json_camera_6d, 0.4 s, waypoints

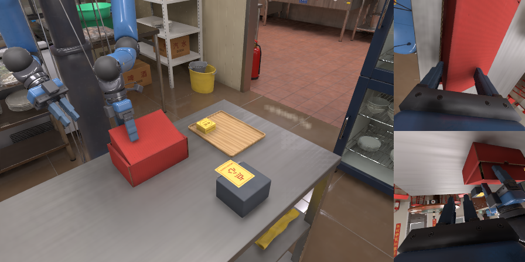R -377 -36 785, 64 76 9, 51 -51 70, 22. L -230 10 885, 18 89 41, 61 23 -76, 73. Base. Camera 635, -3 -82 -58
{"right": {"position": [-0.377, -0.036, 0.785], "rotation": [-0.578, 0.399, 0.712, 0.508, -0.506, 0.697], "gripper": 0.022}, "left": {"position": [-0.230, 0.010, 0.885], "rotation": [0.773, -0.387, 0.504, 0.609, 0.226, -0.760], "gripper": 0.073}, "base": [0.000, 0.000, 0.000]}

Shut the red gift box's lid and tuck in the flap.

{"right": {"position": [-0.379, -0.019, 0.755], "rotation": [-0.700, 0.402, 0.590, 0.327, -0.554, 0.766], "gripper": 0.022}, "left": {"position": [-0.231, 0.025, 0.898], "rotation": [0.773, -0.387, 0.503, 0.635, 0.466, -0.617], "gripper": 0.072}, "base": [0.000, 0.000, 0.000]}
